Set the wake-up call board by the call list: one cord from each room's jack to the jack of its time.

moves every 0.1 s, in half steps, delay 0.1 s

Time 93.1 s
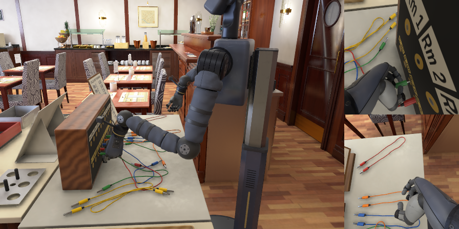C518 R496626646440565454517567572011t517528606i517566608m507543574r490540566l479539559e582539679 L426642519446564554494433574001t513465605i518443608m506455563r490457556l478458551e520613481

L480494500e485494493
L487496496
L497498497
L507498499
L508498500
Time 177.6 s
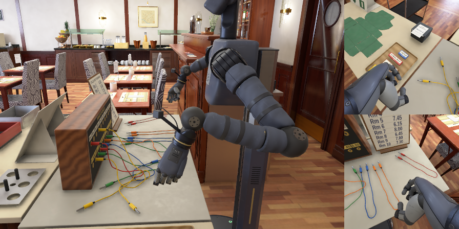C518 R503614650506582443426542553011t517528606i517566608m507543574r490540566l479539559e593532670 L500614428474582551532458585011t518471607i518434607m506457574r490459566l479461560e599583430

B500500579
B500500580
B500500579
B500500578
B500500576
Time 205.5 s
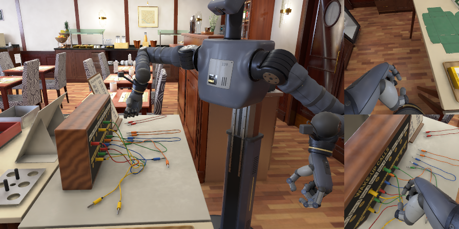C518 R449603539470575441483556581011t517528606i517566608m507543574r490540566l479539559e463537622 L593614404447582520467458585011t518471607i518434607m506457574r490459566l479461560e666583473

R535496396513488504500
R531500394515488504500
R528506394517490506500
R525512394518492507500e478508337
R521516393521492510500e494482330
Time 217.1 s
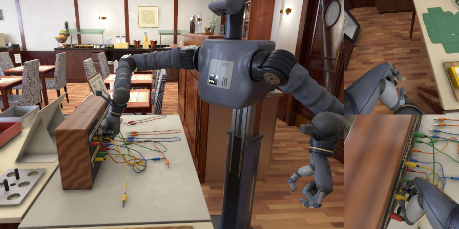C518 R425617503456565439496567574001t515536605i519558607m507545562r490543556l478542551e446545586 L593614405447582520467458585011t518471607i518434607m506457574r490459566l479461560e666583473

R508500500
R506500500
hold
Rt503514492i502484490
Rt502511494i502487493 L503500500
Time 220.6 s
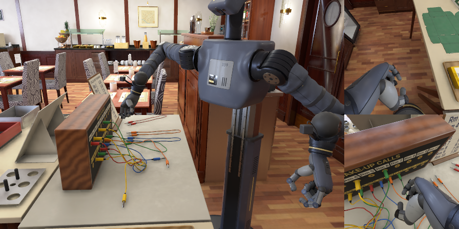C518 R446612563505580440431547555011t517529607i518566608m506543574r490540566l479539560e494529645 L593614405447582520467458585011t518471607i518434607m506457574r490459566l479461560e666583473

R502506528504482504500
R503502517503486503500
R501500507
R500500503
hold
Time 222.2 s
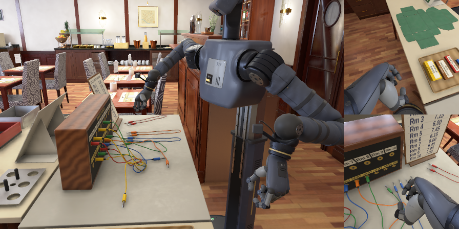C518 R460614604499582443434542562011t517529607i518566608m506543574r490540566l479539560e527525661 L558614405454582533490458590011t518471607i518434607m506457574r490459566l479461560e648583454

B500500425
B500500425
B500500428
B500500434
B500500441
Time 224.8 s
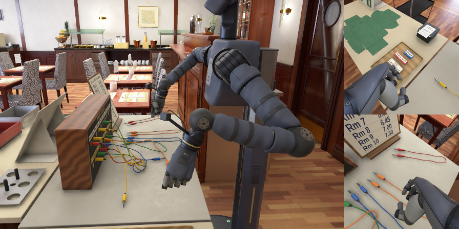C518 R473635631488584447468547582011t517529607i518566608m506543574r490540566l479539560e544540675 L502614426473582550530458586011t518471607i518434607m506457574r490459566l479461560e602583430

R445520414518502519500
R452518413521502524500
R461518417524502527500
R464520420524500527500
R466526425522500526500e416550423
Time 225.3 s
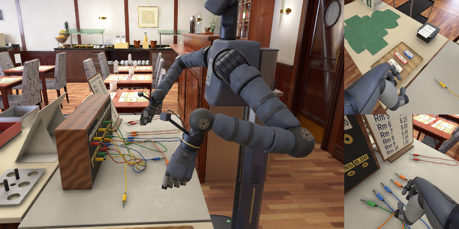C518 R458641608472588462461526589011t517529607i518566608m506543574r490540566l479539560e517552663 L502614426473582550530458586011t518471607i518434607m506457574r490459566l479461560e602583430

R471532436519500523500e399512408
R474532450518498519500e399488402
R476532470513498513500e432494421
R483532483507500507500e460504441
R493520493504500504500
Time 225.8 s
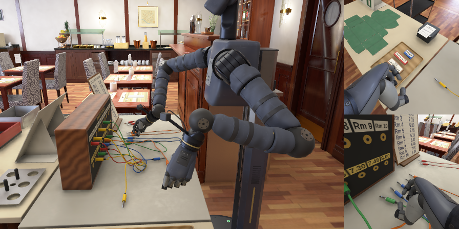C518 R450649593455586476457502590011t517529607i518566608m506543574r490540566l479539560e494557640 L502614425473582550530458586011t518471607i518434607m506457574r490459566l479461560e602583430

hold
hold
hold
hold
hold
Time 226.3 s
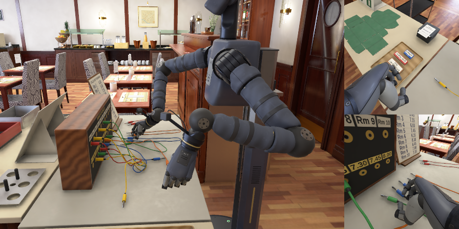C518 R449651592453586478457500590011t517529607i518566608m506543574r490540566l479539560e491558636 L502614426473582550530458586011t518471607i518434607m506457574r490459566l479461560e602583430

R501502501
hold
hold
hold
R487504493
R473508487
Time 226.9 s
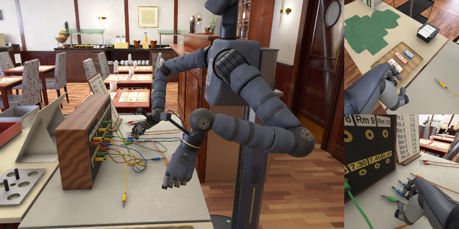C518 R449652592453586478457500590011t517529607i518566608m506543574r490540566l479539560e491558636 L502614426473582550530458586011t518471607i518434607m506457574r490459566l479461560e602583430

R468514484
R469520485500500497500
R480526491
R494528497
R500526500
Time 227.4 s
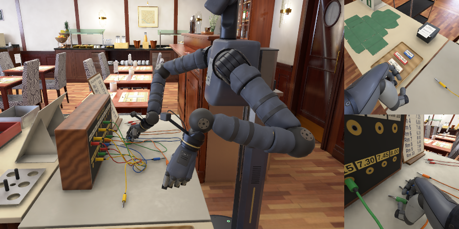C518 R442656589454586478457500590011t517529607i518566608m506543574r490540566l479539560e489561630 L502614426473582550530458586011t518471607i518434607m506457574r490459566l479461560e602583430

R501524501
R500518500
R500514500
R500508500
Rm500501502
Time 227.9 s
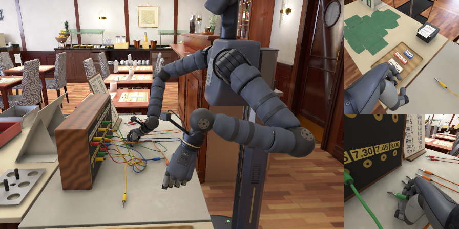C518 R441662589454586478457500590011t517529607i518566608m506543573r490540566l479539560e490565628 L502614426473582550530458586011t518471607i518434607m506457574r490459566l479461560e602583430

Rr500501500
Rm500501503
Rt500499500
Rt500504500i500496500
Rt500505500m500500502
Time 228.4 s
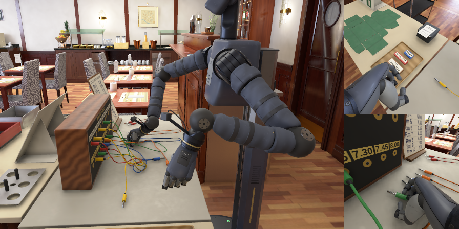C518 R442662589454586478457500590011t518529607i518566608m506543573r490541566l479539560e490565628 L502614426473582550530458586011t518471607i518434607m506457574r490459566l479461560e602583430

Ri500499500
Ri500501500
hold
Rt500501500
Rt500501500
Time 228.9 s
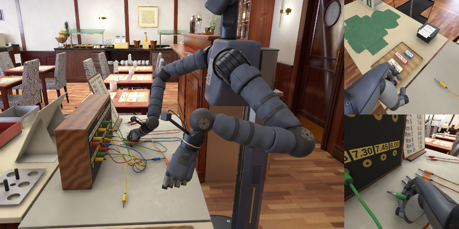C518 R442662589454586478457500590005t518534607i518565608m506543573r490541566l479539560e490565628 L502614426473582550530458586011t518471607i518434607m506457574r490459566l479461560e602583430

Rt500502500
hold
Rt500502500
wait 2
Rt500500498i501496498m500500501
Rt501507495i502489495m500500499r500500497l500500498
Rt502513491i503484491m500500497
Rt502514492i503484492m500500497l501500497
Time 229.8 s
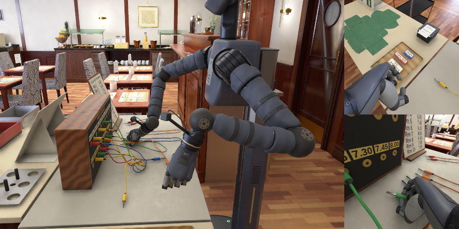C518 R441662589454586478457500590000t518537605i518562606m506543571r490541565l479539559e490565628 L502614426473582550530458586011t518471607i518434607m506457574r490459566l479461560e602583430

Rt502514492m500500497r500500497l501501497
Rm500500497
Rt501515491m500500497r500500497l500500498
Ri500485492m500500497r500500497l500500498
Rm500500497l500500498
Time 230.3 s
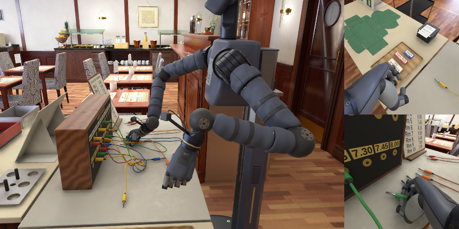C518 R442662589454586478457500590000t519538605i521561606m506543567r490541561l479540555e490565628 L502614426473582550530458586011t518471607i518434607m506457574r490459566l479461560e602583430

Rm500501498r499501497l500501498
hold
hold
Ri495487493m500501499r500501498l500501498
R500494503
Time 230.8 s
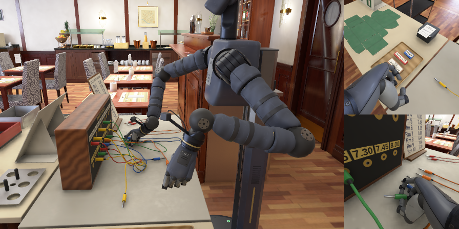C518 R441662588454586478457500590000t517538605i526559606m506544564r490541558l479540553e490565628 L502614426473582550530458586011t518471607i518434607m506457574r490459566l479461560e602583430

R501478507
R500466517497500497500t504516490i494488494r500501499l500501499e498466524
R501464530493500490500
R502470548494500489500
R503476567497500491500
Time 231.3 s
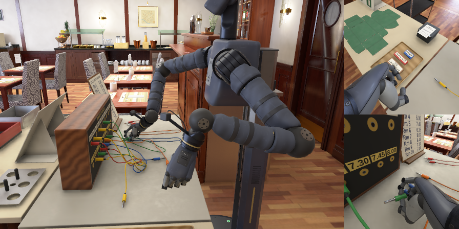C518 R442655593458587475457505590000t514539605i528557606m506545563r490543556l478542551e490558634 L502614426473582550530458586011t518471607i518434607m506457574r490459566l479461560e602583430

R507478576t505516489i493488493
R516474574499500499500e547474569
R527468563e556480569
R540462544t506516490i498484491
R546462527e533466540
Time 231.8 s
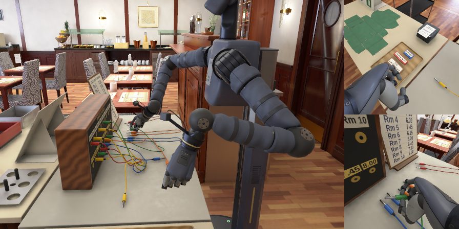C518 R447648612461588475458507590000t514539605i523559607m506545563r490543556l478542551e501550651 L502614426473582550530458586011t518471607i518434607m506457574r490459566l479461560e602583430

R544466513e507454516
R531476506t505517489i503482489e492456500
hold
R503500500
hold
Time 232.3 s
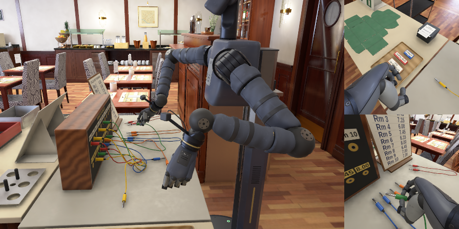C518 R455641615461588475458507590000t516538606i519560607m506545563r490543556l478542551e504541656 L502614426473582550530458586011t518471607i518434607m506457574r490459566l479461560e602583430

Rt502517489
R500490500
R500472500499500499500e522492520
R500450500494502497500e542490535
R501434499490504496500e556488543
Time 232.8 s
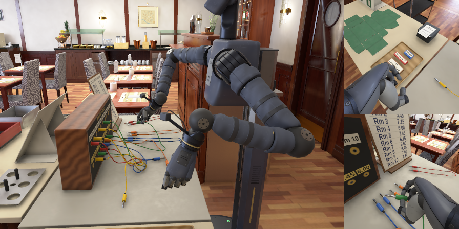C518 R455637615461588474458509590000t514538606i519559607m506545563r490543556l478542551e506540658 L502614426473582550530458586011t518471607i518434607m506457574r490459566l479461560e602583430

R506426483483504494500e555492536
R515426455476506493500t502517490i502482488
R519434431470508490500
R522448417469508488500
R522458411469508488500
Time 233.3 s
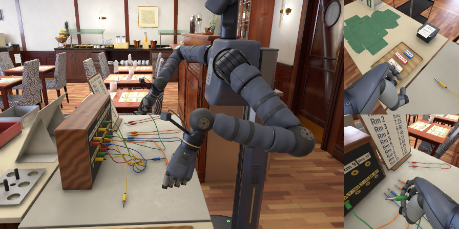C518 R458619606465585460464527589000t511538606i520559607m506545563r490543556l478542551e516537665 L502614426473582550530458586011t518471607i518434607m506457574r490459566l479461560e602583430

R522464408469510488500
R518468407468510490500t506515492i501484489e462492475
R513472404466508491500
R504476401466508491500
R498482401466510491500
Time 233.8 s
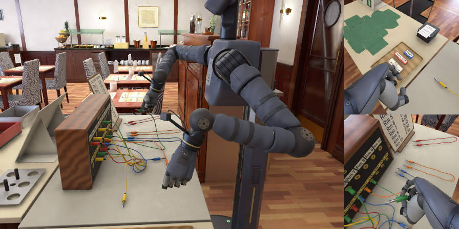C518 R464608576468571437477559577000t509539605i520558607m506545563r490543556l478542551e507535659 L502614426473582550530458586011t518471607i518434607m506457574r490459566l479461560e602583430

R491488399466510491500e455516460
R484494401465508492500e458520457
R480498402465508492500e462528456
R474502402466510494500e462534450
R467508403468510495500e465542447
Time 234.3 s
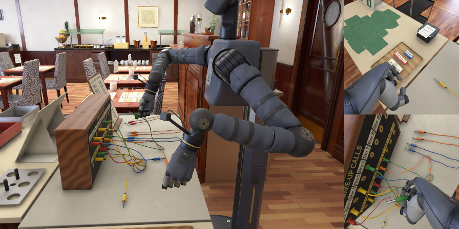C518 R461605550467552421488581558000t509539605i520558607m506545563r490543556l478542551e495541647 L502614426473582550530458586011t518471607i518434607m506457574r490459566l479461560e602583430

R462514406468510495500e471546447
R455520410466510497500e477550447
R449524416466508497500i502483488
R449530430469508497500
R448534450472508500500
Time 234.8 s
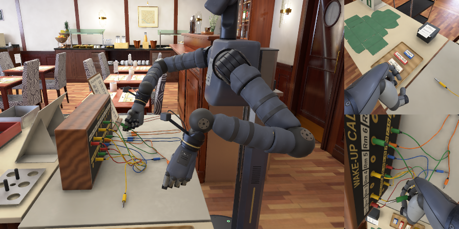C518 R448609521461525411498596528000t508539605i520558607m506545563r490543556l478542551e487554631 L502614426473582550530458586011t518471607i518434607m506457574r490459566l479461560e602583430

R454536470479508501500
R462530487484506501500
R475520497490502501500t506514493
R489510503
hold
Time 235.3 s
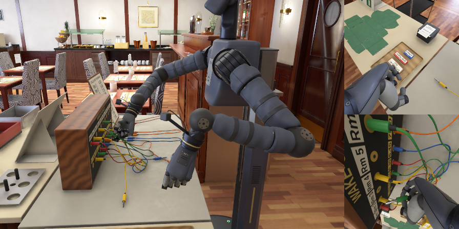C518 R438616515456510411499599512000t508539605i519558607m506545563r490543556l478542551e488564624 L502614426473582550530458586011t518471607i518434607m506457574r490459566l479461560e602583430

hold
R500500500
R496508501
R486524505
R479532507e494498489
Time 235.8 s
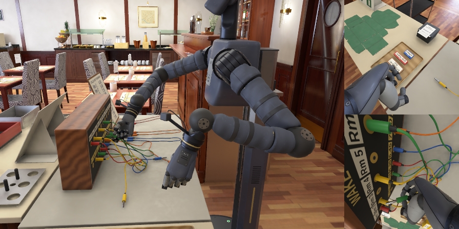C518 R437617515456510411499599512000t508539605i519558607m506545563r490543556l478542551e488565624 L502614426473582550530458586011t518471607i518434607m506457574r490459566l479461560e602583430

R474530505t512518489i503484490
R475524502
R477516503
R483506500
hold
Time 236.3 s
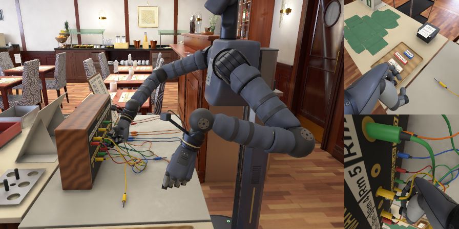C518 R431624516456510411499599512000t511538606i518559608m506545563r490543556l478542551e486564620 L502614426473582550530458586011t518471607i518434607m506457574r490459566l479461560e602583430

R499500501
hold
hold
R503498500
R506492500
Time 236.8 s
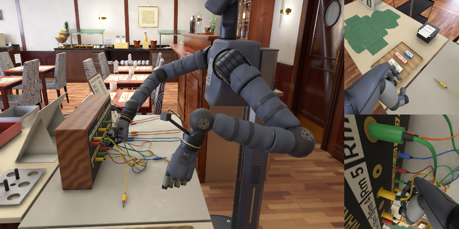C518 R430624516456511411499599512000t512538606i518559608m506545563r490543556l478542551e486564620 L502614426473582550530458586011t518471607i518434607m506457574r490459566l479461560e602583430

R504486496
R502482493
R502488493
hold
hold
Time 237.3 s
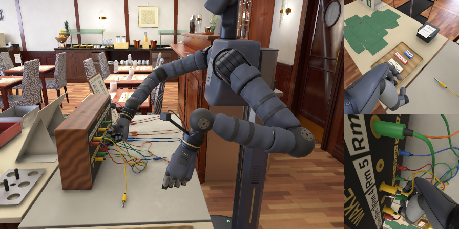C518 R431621515456511411499599512000t513537606i518559608m506545563r490543556l478542551e486563620 L502614426473582550530458586011t518471607i518434607m506457574r490459566l479461560e602583430

hold
hold
hold
hold
hold
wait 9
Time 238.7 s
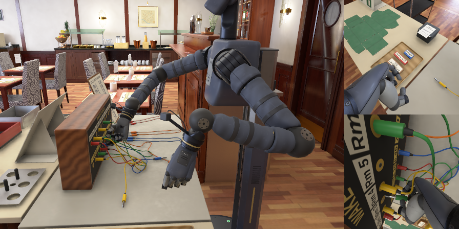C518 R431621515456510411499599512000t513538606i518559608m506545563r490543556l478542551e486563620 L502614426473582550530458586011t518471607i518434607m506457574r490459566l479461560e602583430

hold
hold
hold
hold
hold
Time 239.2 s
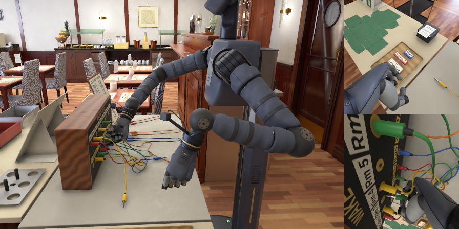C518 R431621515456510411499599512000t514537606i518559608m506545563r490543556l478542551e486563620 L502614426473582550530458586011t518471607i518434607m506457574r490459566l479461560e602583430

hold
hold
hold
R506498500
R511496500
R510490499
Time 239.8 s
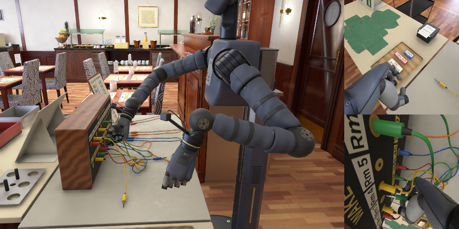C518 R431621515456510411499599512000t514537606i518559608m506545563r490543556l478542551e486564621 L502614426473582550530458586011t518471607i518434607m506457574r490459566l479461560e602583430

R506486497
R503490497
R501496499
hold
hold
hold
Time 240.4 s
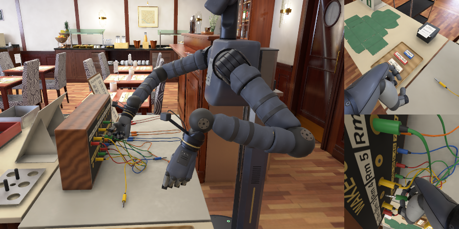C518 R433619515456511411499599512000t514537606i518559608m506545563r490543556l478542551e486563622 L502614426473582550530458586011t518471607i518434607m506457574r490459566l479461560e602583430

hold
hold
hold
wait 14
R500500497
R499498496
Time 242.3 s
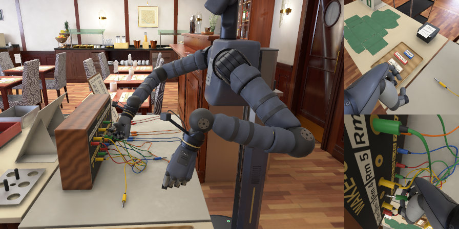C518 R433619515456511411499599512000t514537606i518559608m506545563r490543556l478542551e486563622 L502614426473582550530458586011t518471607i518434607m506457574r490459566l479461560e602583430

R496498499
R492496500
R490496501
R489496500
R489494503
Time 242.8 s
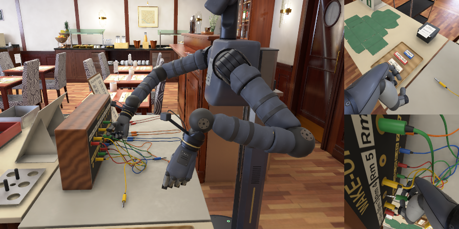C518 R431618514456510411499599512000t514537606i518559608m506545563r490543556l478542551e485563621 L502614426473582550530458586011t518471607i518434607m506457574r490459566l479461560e602583430

R490490504
R489486506
R490486507
R491488506
R494494500500500500500
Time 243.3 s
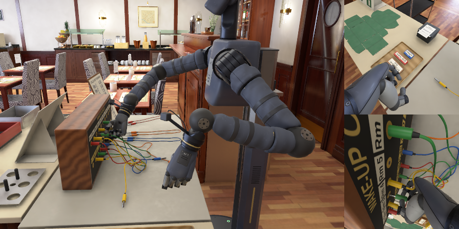C518 R429616515456511411499599512000t515537606i518559608m506545563r490543556l478542551e485560621 L502614426473582550530458586011t518471607i518434607m506457574r490459566l479461560e602583430

hold
hold
R494494500501508501500
R494492500500518503500
R494492500500520503500
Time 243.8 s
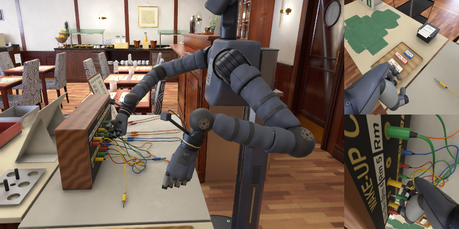C518 R429615515453511413500599512000t516538606i518560608m506545563r490543556l478542550e485561621 L502614426473582550530458586011t518471607i518434607m506457574r490459566l479461560e602583430

R494492500501520504500
R493494501500522506500e507526490
R493494501499522504500
R491494503499522504500
R490494504500522506500
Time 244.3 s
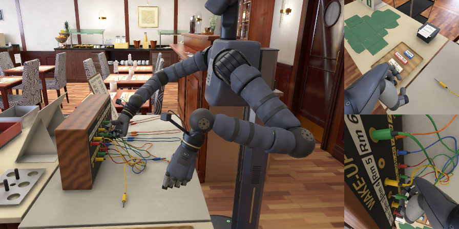C518 R428615515437509423500599512000t516538606i518561608m506545563r490543555l478542550e488569619 L502614426473582550530458586011t518471607i518434607m506457574r490459566l479461560e602583430

R486496503500514503500
R479494504
R473490504
R470488501
R476492495
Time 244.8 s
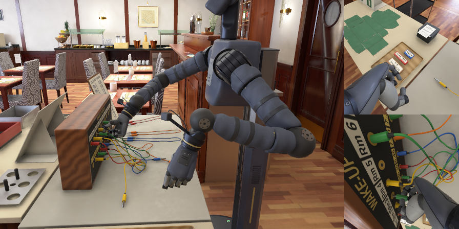C518 R426614515431509428501599512000t515539606i518561609m506545563r490543555l478542550e488572617 L503614426473582550530458586011t518471607i518434607m506457574r490459566l479461560e602583430

R476494493
R473500493
R470504493
R469506497
R466506502
